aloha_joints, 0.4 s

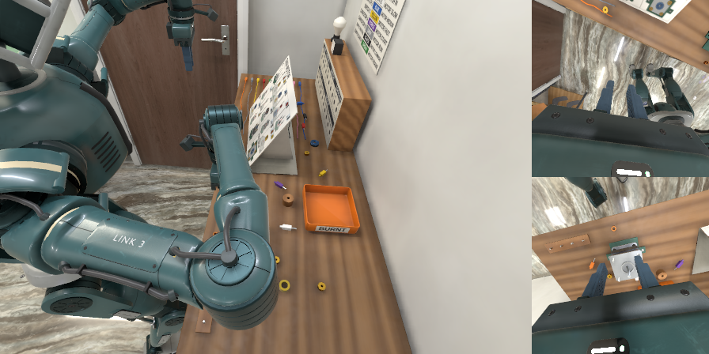R joints 101 43 -94 125 -81 88 -75, 352 -130 190, 0 1 -100, 41 91 1, 49. L joints 123 68 -94 115 -67 108 35, 359 299 324, 1 -1 -100, -27 -96 0, 23. Torso joints 433. Base. Camera 253 -538 687, 30 62 -72, 93 -37 7
[2.140, 1.181, -1.635, 2.010, -1.169, 1.880, 0.613, 0.21, 1.767, 0.747, -1.643, 2.174, -1.418, 1.533, -1.304, 0.44, 0.433, 0.000, 0.000, 0.000]

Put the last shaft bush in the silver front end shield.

[2.138, 1.183, -1.636, 2.013, -1.171, 1.877, 0.614, 0.21, 1.608, 0.713, -1.817, 2.288, -1.696, 1.375, -1.140, 0.27, 0.434, 0.000, 0.000, 0.000]
